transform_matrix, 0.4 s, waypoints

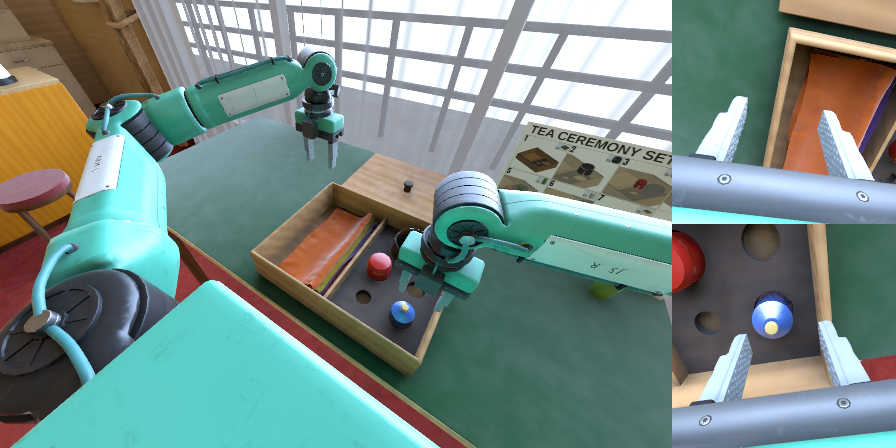R 387 37 129, 1 0 -100, -1 -100 0, 57. L 576 397 189, 0 0 -100, -1 -100 0, 60. Base. Camera 122 47 534, 58 39 -72, 55 -83 0
right matrix: 1.000 -0.012 0.009 0.387 -0.012 -1.000 0.002 0.037 0.009 -0.002 -1.000 0.129; gripper: 0.057
left matrix: 1.000 -0.005 0.001 0.576 -0.005 -1.000 -0.001 0.397 0.001 0.001 -1.000 0.189; gripper: 0.060
base: 0.000 0.000 0.000

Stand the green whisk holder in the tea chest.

right matrix: 1.000 -0.013 0.009 0.419 -0.013 -1.000 0.000 -0.002 0.009 0.000 -1.000 0.142
left matrix: 1.000 -0.005 0.001 0.576 -0.005 -1.000 0.001 0.396 0.001 -0.001 -1.000 0.189
